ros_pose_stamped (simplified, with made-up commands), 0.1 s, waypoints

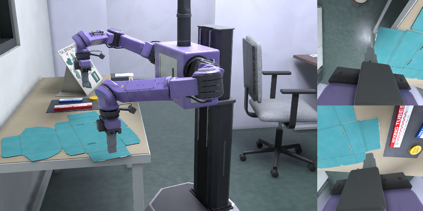R 464 -216 160, 0 1 -100, 2 -100 -1, 0. L 481 308 47, 0 0 -100, 2 -100 0, 0. Base. Camera 758 1451 585, -35 -88 -31, -93 38 -2
right_pose: {position: {x: 0.4638, y: -0.2158, z: 0.1596}, orientation: {x: -1.000, y: -0.008, z: 0.002, w: 0.004}}
right_gripper: {position: 0.0000}
left_pose: {position: {x: 0.4808, y: 0.3076, z: 0.0474}, orientation: {x: 1.000, y: 0.008, z: -0.002, w: 0.000}}
left_gripper: {position: 0.0000}
base: {forward: 0.0000, left: 0.0000, turn_left: 0.000}

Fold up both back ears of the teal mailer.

right_pose: {position: {x: 0.4854, y: -0.2628, z: 0.1056}, orientation: {x: -1.000, y: -0.001, z: 0.000, w: 0.000}}
left_pose: {position: {x: 0.4809, y: 0.3078, z: 0.0481}, orientation: {x: 1.000, y: 0.009, z: -0.008, w: -0.003}}
base: {forward: 0.0003, left: 0.0000, turn_left: 0.001}
